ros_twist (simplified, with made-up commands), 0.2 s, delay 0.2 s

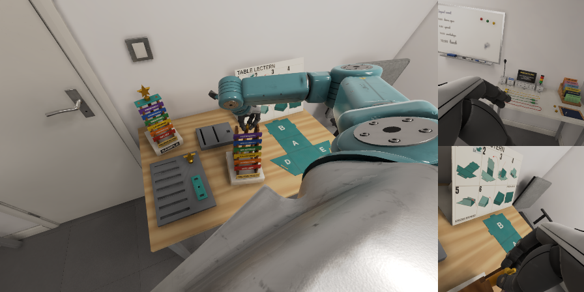R 370 -441 1023, 1 0 -100, -11 -99 0, 8, tips 15 35 124, 21 58 125, 4 59 125. L 382 485 1344, 75 14 -64, 15 -99 -4, 96, tips 15 12 123, 21 -106 124, 4 -106 125. Base. Head -42 51. Camera 91 -51 1479, 47 -42 -78, -67 -75 0

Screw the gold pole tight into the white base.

right_twist: {linear: {x: 0.004, y: 0.001, z: -0.004}, angular: {x: -0.02, y: -0.02, z: 0.47}}
right_gripper: {position: 0.010}
right_thumb: {thumb_x: -0.001, thumb_y: -0.026, thumb_z: 0.005}
right_index: {index_x: 0.000, index_y: 0.015, index_z: 0.005}
right_middle: {middle_x: 0.000, middle_y: 0.010, middle_z: 0.005}
left_twist: {linear: {x: 0.000, y: 0.000, z: 0.000}, angular: {x: 0.00, y: 0.00, z: 0.00}}
left_gripper: {position: 0.096}
left_thumb: {thumb_x: 0.000, thumb_y: 0.000, thumb_z: 0.000}
left_index: {index_x: 0.000, index_y: 0.000, index_z: 0.000}
left_middle: {middle_x: 0.000, middle_y: 0.000, middle_z: 0.000}
cmd_vel: {linear: {x: 0.000, y: 0.000}, angular: {z: 0.00}}
head: {pan: 0.00, tilt: 0.00}
